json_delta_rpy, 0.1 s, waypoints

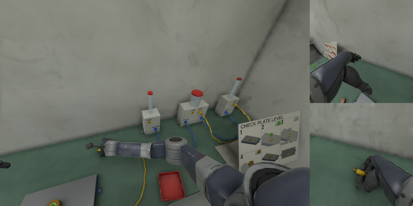R 573 188 -3, 3 49 -87, 100 -6 0, 11, tips 17 29 107, 17 66 108, 6 44 74, -10 40 66, -21 39 59. L 440 421 314, 47 -12 -87, -62 -75 -23, 96, tips 15 12 123, 21 -106 124, 4 -106 125, -13 -107 122, -28 -104 102. Base. Camera 116 -24 665, 76 -24 -61, -30 -95 0

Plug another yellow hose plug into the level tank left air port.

{"right": {"position": {"x": -0.6, "y": 0.0, "z": -2.5}, "rotation": {"roll": -0.1, "pitch": 0.1, "yaw": 0.0}, "grip": 0.08, "thumb": {"thumb_x": -0.2, "thumb_y": 0.6, "thumb_z": 0.1}, "index": {"index_x": 0.9, "index_y": -5.0, "index_z": 0.1}, "middle": {"middle_x": 0.4, "middle_y": 0.1, "middle_z": -0.1}, "ring": {"ring_x": 0.0, "ring_y": -0.1, "ring_z": 0.0}, "little": {"little_x": -0.5, "little_y": 0.1, "little_z": -0.6}}, "left": {"position": {"x": 0.4, "y": -0.4, "z": -0.3}, "rotation": {"roll": 0.4, "pitch": -0.3, "yaw": -0.1}, "thumb": {"thumb_x": 0.0, "thumb_y": -0.1, "thumb_z": 0.0}, "index": {"index_x": 0.0, "index_y": 0.1, "index_z": 0.0}, "middle": {"middle_x": 0.0, "middle_y": 0.1, "middle_z": 0.0}}, "base": {"forward": -0.2, "left": 0.0, "turn_left": 0.0}}
